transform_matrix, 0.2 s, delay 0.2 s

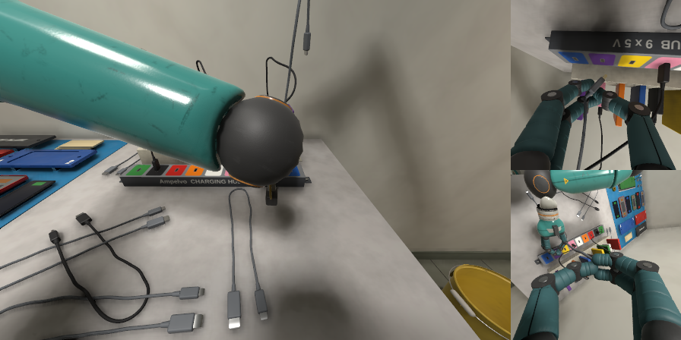R 510 -52 393, 1 64 -77, 29 74 61, 0, tips 0 -6 130, 12 3 131, -12 4 131. L 534 -42 85, 86 -17 -49, 15 99 -6, 0, tips 0 4 142, 12 -10 147, -12 2 142. Base. Head 0 33. Camera 197 0 260, 84 0 -54, 0 -100 0
right matrix: -0.957 0.289 0.008 0.510 0.228 0.735 0.638 -0.052 0.178 0.613 -0.770 0.393; gripper: 0.000; thumb: 0.000 -0.006 0.130; index: 0.012 0.003 0.131; middle: -0.012 0.004 0.131
left matrix: -0.489 0.153 0.859 0.534 0.019 0.986 -0.165 -0.042 -0.872 -0.065 -0.486 0.085; gripper: 0.000; thumb: 0.000 0.004 0.142; index: 0.012 -0.010 0.147; middle: -0.012 0.002 0.142
base: 0.000 0.000 0.000
head: -0.001 0.576

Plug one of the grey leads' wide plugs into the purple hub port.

right matrix: -0.972 0.235 0.007 0.510 0.184 0.741 0.645 -0.041 0.146 0.628 -0.764 0.404; thumb: 0.000 0.002 0.125; index: 0.012 -0.003 0.127; middle: -0.012 -0.003 0.127
left matrix: -0.500 0.200 0.843 0.510 0.104 0.980 -0.171 -0.046 -0.860 0.002 -0.510 0.087; thumb: 0.000 -0.023 0.122; index: 0.012 0.020 0.129; middle: -0.012 0.020 0.131
head: -0.002 0.575
